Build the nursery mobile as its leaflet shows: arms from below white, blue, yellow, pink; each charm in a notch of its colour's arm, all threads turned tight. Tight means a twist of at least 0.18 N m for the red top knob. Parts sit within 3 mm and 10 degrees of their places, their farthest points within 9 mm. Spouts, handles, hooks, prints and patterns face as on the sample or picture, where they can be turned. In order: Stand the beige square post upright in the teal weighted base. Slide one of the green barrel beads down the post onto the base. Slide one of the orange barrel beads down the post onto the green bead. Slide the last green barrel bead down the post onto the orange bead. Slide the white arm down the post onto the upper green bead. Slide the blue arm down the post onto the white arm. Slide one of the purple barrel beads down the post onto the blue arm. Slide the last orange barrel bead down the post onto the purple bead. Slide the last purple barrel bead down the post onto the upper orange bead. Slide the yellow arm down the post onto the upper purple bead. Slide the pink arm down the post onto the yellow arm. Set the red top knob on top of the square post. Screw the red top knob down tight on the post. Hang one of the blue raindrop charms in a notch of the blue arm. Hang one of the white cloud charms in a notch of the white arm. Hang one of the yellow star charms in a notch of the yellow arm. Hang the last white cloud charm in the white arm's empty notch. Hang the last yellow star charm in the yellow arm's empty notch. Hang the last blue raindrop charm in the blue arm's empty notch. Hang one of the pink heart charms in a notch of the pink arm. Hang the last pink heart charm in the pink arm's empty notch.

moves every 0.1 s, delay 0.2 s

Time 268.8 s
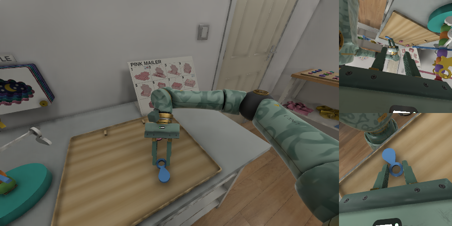C534 R490589303496571430400500505032e564548325 L404544228559560554431502573040e396532134 E473534

hold
E507499
E529494
E561488
E595481
E622476
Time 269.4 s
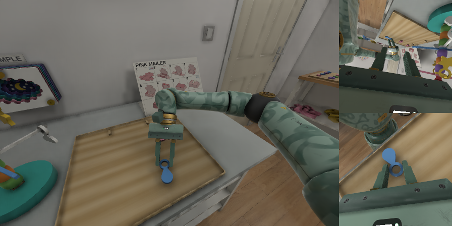C534 R495589303492571430401500511032e570548321 L404544233562560550436502577040e390533140 E476534

E638473
E641472
E629475
E603480
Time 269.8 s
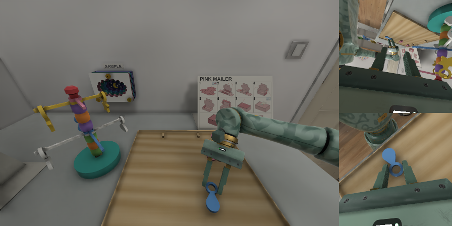C528 R533591294459571443418500558032e607550274 L419547277579560514481502598040e363535202 E505528

E568487
hold
hold
hold
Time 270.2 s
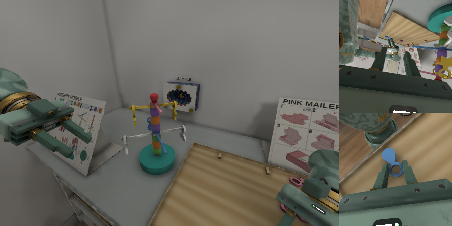C523 R559593273439571465450500587032e617553223 L448549305577560480524502597040e365537261 E530523

hold
hold
hold
R496498502503498499500
R491496506507496498500
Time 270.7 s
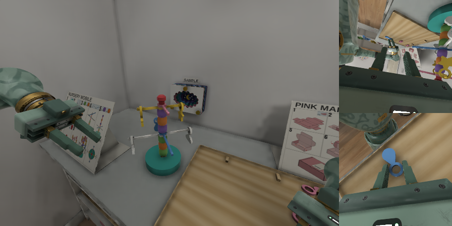C523 R559593272438571466452500588032e617553221 L450549306577560478526502597040e366537263 E531523

R486494510511494497500
R483494512514493497500
R480493514516492496500
R479492515517492496500
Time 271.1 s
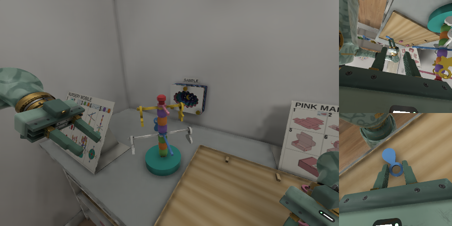C523 R554592275444578472445490583032e616551224 L450549306577560478526502597040e366537263 E531523

R478491515518491496500
R479491515518491496500
R478491515517491496500
R478491516517492496500
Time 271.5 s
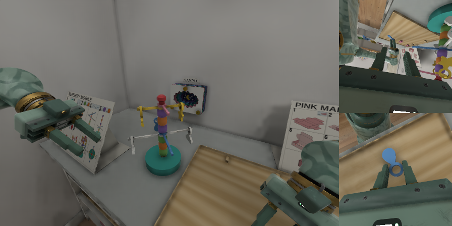C523 R546589281451586485435476572032e614549228 L450549306577560478526502597040e366537263 E531523

R478491516517492496500
R479491516517491496500
R479491515517491496500
R478490516518491496500
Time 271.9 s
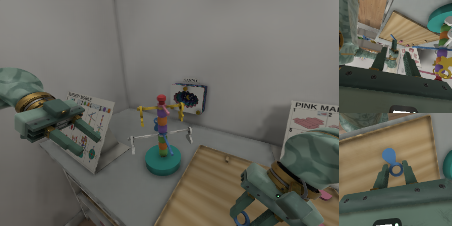C523 R536585289458591503423463553032e609545235 L450549306577560478526502597040e366537263 E531523

R478490516518491496500
R478490516517491496500
R478489515517491496500
R478489516517492496500
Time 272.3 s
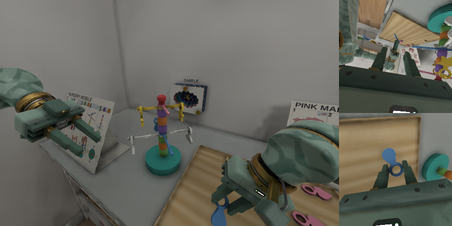C523 R526581296462590520415457532032e604542240 L450549306577560478526502597040e366537263 E531523

R477489516517492496500
R477489515518491496500
R477488515518491496500
R478489515517491496500
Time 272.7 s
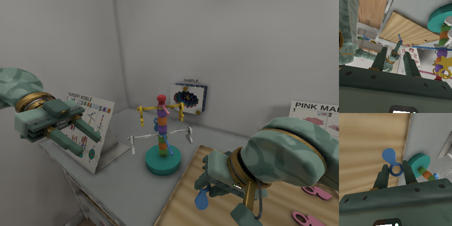C523 R518577302464586536410458513032e600539244 L450549306577560478526502597040e366537263 E531523

R477489516517491496500
R477488516517491496500
R479489514516492497500
R482490511514493497500
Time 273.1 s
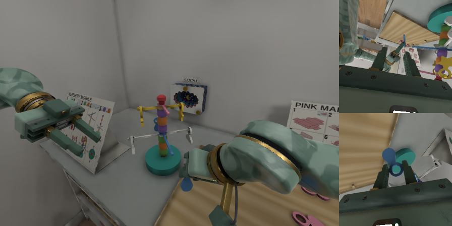C523 R507572309463576553407464488032e593536249 L450549306577560478526502597040e366537263 E531523

R486492508511495498500
R490494506508496499500
R495497503504498499500
hold
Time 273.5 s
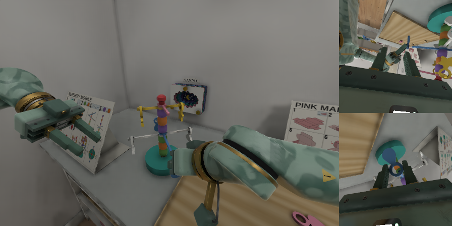C523 R501568313461568562408470475032e590535252 L450549306577560478526502597040e366537263 E531523

hold
R499499506
R497499512
R496499515
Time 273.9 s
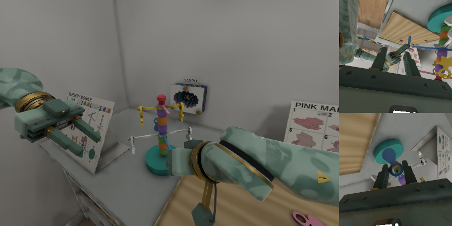C523 R500568315461567563408471474032e589535252 L450549306577560478526502597040e366537263 E531523

R496499514
R497500512
R497502510
R498504506
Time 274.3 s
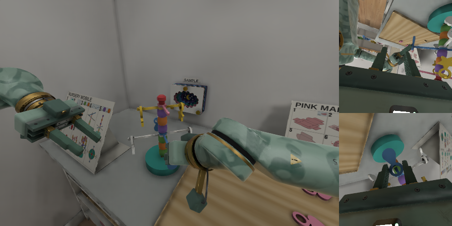C523 R499568321461568563408471474032e586536255 L450549306577560478526502597040e366537263 E531523

R499504502
R500503499
R500501499
hold
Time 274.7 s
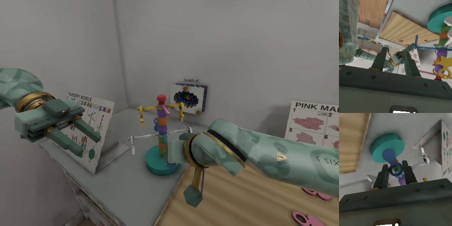C523 R498570322461567563408471474032e585537255 L450549306577560478526502597040e366537263 E531523

hold
R500499499500501500513
hold
hold
hold
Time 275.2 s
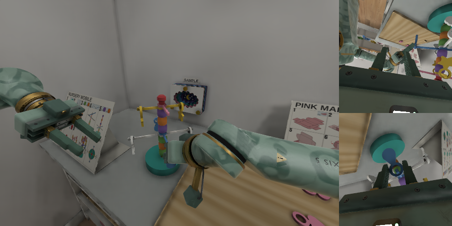C523 R498570322461567563408471475045e585537255 L450549306577560478526502597040e366537263 E531523

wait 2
R504495490
R511491482
R526494479497503499500
R540501480494507498500
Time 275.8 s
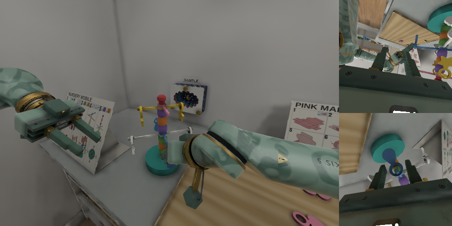C523 R499569320462567563408471475045e588535253 L450549306577560478526502597040e366537263 E531523

R549508483492509496500e528496477
R553512485491510496536
R555514486490511496500
R557514487489511495500
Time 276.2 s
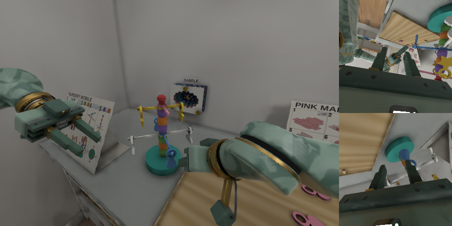C523 R516570312470574561405473486048e599534244 L450549306577560478526502597040e366537263 E531523

R557513487490511495500
R556513487490511495500
R556514486490512495500
R556513486490512496500
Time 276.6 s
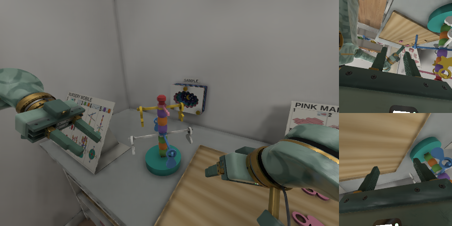C523 R540576307484583553403478505081e609533233 L450549306577560478526502597040e366537263 E531523

R556513486490511496500
R555513486489511495500
R555513486490511495500
R554512486490511495500
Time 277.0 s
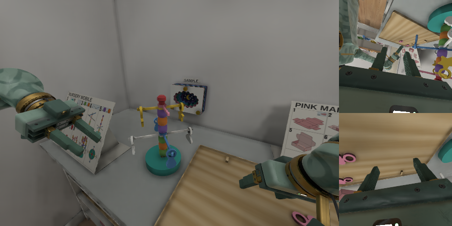C523 R561581302495590544404484521081e613532225 L450549306577560478526502597040e366537263 E531523

R550511487491510496500
R544509489492509496500
R534507491494507497500
R523505494496505498500
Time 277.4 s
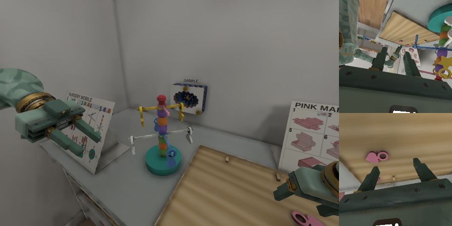C523 R583586296506595531407494537081e617532217 L450549306577560478526502597040e366537263 E531523

R512502497498503498500
hold
hold
hold
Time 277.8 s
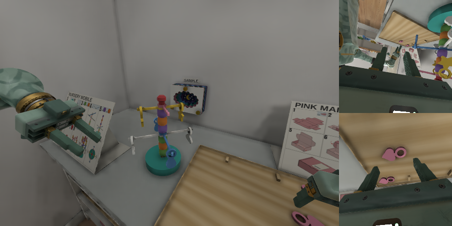C523 R594588294511596524411499545081e618532214 L450549306577560478526502597040e366537263 E531523

R500510501
R501521503
R502527503
R502527503
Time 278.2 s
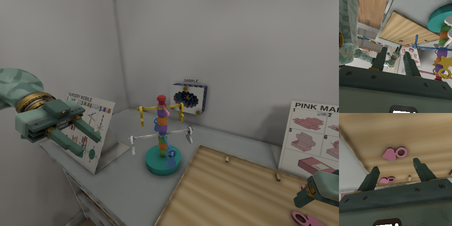C523 R594591294512596524411500545081e618534215 L450549306577560478526502597040e366537263 E531523

R501522502
R501516501
R500508500
hold
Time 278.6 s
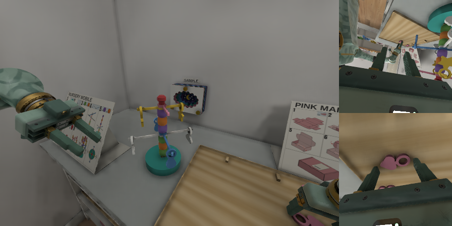C523 R595602296512596524411500545081e618539217 L450549306577560478526502597040e366537263 E531523

hold
R500499499500500500460
R500499500500500500460
R500499500500500500460
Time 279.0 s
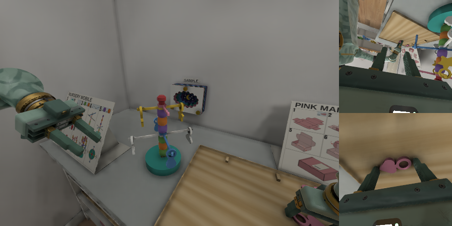C523 R595603296512596524411500545081e618539217 L450549306577560478526502597040e366537263 E531523

R500499500500500500490
R500500499500500500490
R500500499500500500490
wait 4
R499489500 L507497502498498501484
R497477501501500501500 L516495504495495502500
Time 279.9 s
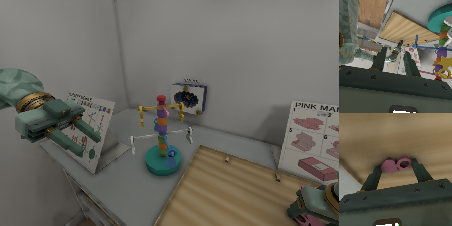C523 R595603296512596524411500545072e618539217 L450549306577560478526502597040e366537263 E531523

R488468505502503504500 L526493506492493503500
R479465510504506508500 L532492508490491504500
R469463515506508511500 L536491510488489505500
R463464518507509513500 L538490510487488506500
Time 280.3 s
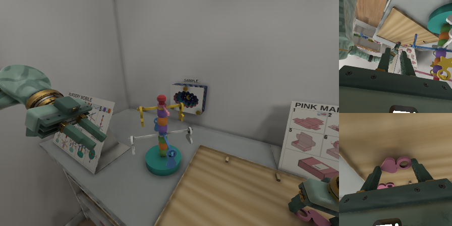C523 R591593297509596526412496547072e617534217 L458547308576562479518511598024e369537274 E531523

R460464519508510513500 L540489510487488505500
R460465519508510513500 L540489511487488505500
R460465519508510514500 L540489511487487505500
R461464519508510514500 L540489510488487505500
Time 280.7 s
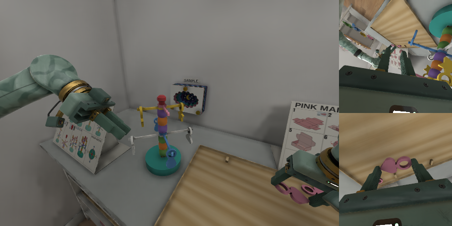C523 R576578305496594535422475557072e614532223 L474543313573565480500529596024e381546299 E531523

R461464519508510514500 L540489510488488506500
R461464518508510514500 L540489509487488506500
R461464519509510514500 L541490509487488506500
R461463519509510513500 L540490510488488506500
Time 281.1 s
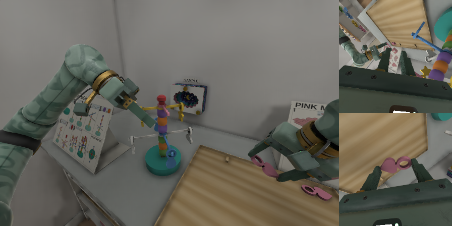C523 R559563313484587546438454564072e610530230 L491539318571568482480545587024e403551319 E531523

R461463519509510513500 L539490510488488506500
R462464518508510513500 L538490510488488506500
R465467517507509513500 L535491509489489505500
R470471514507508511500 L531492508491490504500
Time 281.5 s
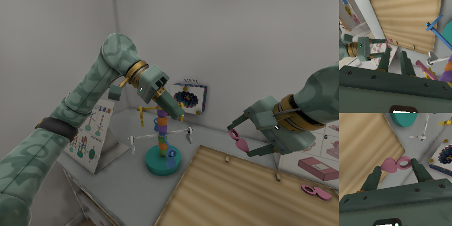C523 R543548321476577559459436565072e603527238 L508535322568571481461556572024e422545327 E531523

R478478510506506508500e488500512 L523494506493492503500
R485484507504504505500 L515496504495495502500
R492492504502502503500 L507499502
L502499501500499500500
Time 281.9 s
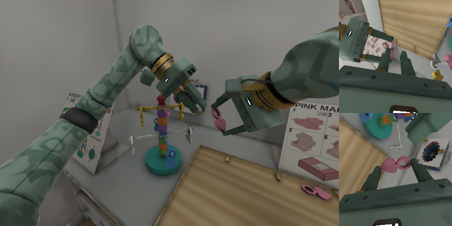C523 R531537326472568568476426563072e597526243 L520532325566573481448562559024e433541328 E531523

hold
hold
L505506498
L512513496
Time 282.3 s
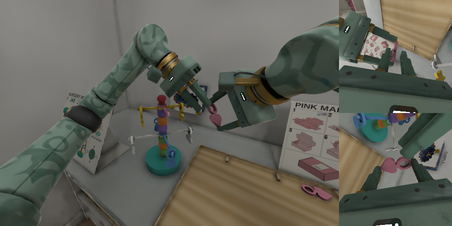C523 R530536327472566569478425563072e596526244 L521532326566573482447562558024e434541328 E531523

L516517495
L515517495
L513514495
L511512496
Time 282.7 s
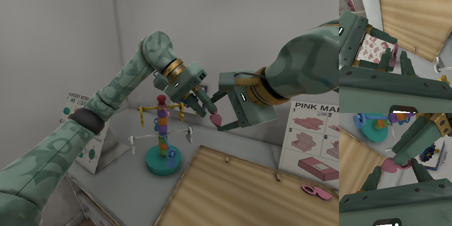C523 R530536327472566569478425563072e596526244 L526537325566573482447562558024e437545329 E531523

L507507498
hold
L499499499
L499499499500500500476
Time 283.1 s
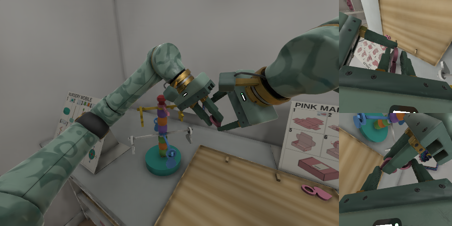C523 R530536327472566569478425563072e596526244 L530542324566573482447562558024e439547329 E531523

hold
L500499499
hold
hold
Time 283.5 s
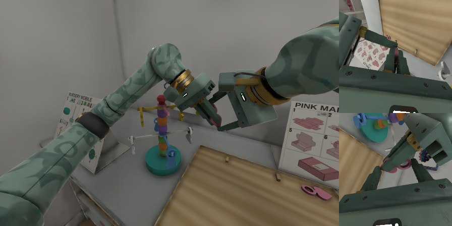C523 R530536327472566569478425563072e596526244 L530542323566573482447562558007e439547329 E531523

hold
R500499499500500500510
hold
hold
hold
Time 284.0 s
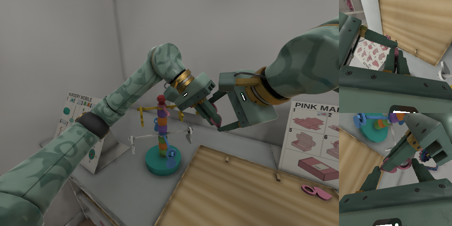C523 R530536327472567569478425563082e596526244 L530542323566573482447562558007e439547329 E531523

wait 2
R503493492
R508489486499501499500 L499499501501500500500
R520497485496504497500 L495495508503501500500
R533510489493507494500 L489490518506503501500
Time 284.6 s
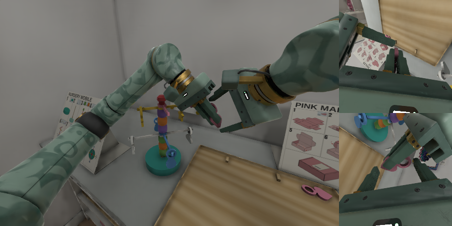C523 R531534325472567569478425563082e597525243 L530542323566573481447562558007e439547329 E531523

R541523494490509492500 L484486530510505502500
R543528497488509491460 L480482538513506502500
R544530498488510490500 L476481542515506502500
R544531498488510490500 L473482545516507503500
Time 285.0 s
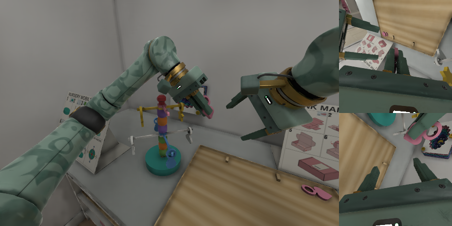C523 R545540321485576563478435573082e601522237 L525537333563576486450555567007e436542329 E531523

R544531497488511490500 L471484546516507503500
R544530497488511490500 L469487545515507503500
R544530497488510490500 L465492543514506503500
R543530497489510490500 L462497542514506502500
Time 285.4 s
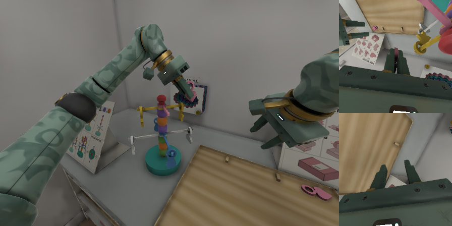C523 R567555321508588547483454587042e602521235 L511530354559581497457535583007e432530326 E531523

R543530497489511490500 L460500541513506502500
R543529497488511490500 L459501540513505503500
R543529497488510491500 L459505535513505503500
R543529497488510491500 L460512529512505502500
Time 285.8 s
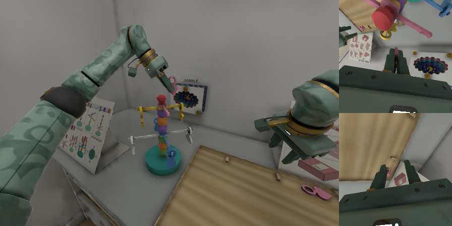C523 R585568320526592529492472596042e601522237 L495529372557582507464518592007e426526324 E531523

R543529496489510490500 L464522515510505502500
R542527497489510490500 L471529502508504502500
R538524497490509491500 L479526496505502501500
R533521497491508492500 L486517496503502500500
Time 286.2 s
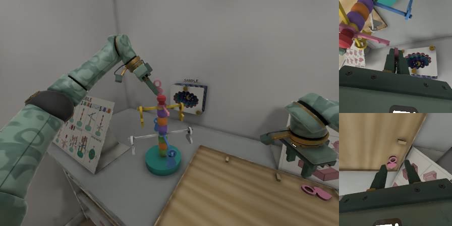C523 R604580319541591508504489599042e597526243 L480538379555582515470502595007e415532322 E531523

R525516497494506494500 L493509497
R516511498496504496500
R508505499
R502501500499501499500
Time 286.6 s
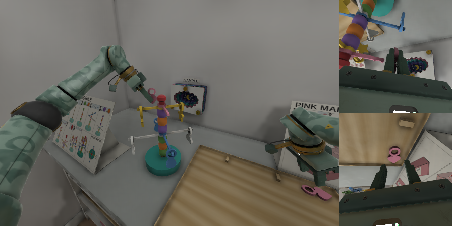C523 R615588318549587495513498599042e593531248 L476543378555582516472500596007e409536321 E531523

hold
hold
L505506499501500500500
L511512498
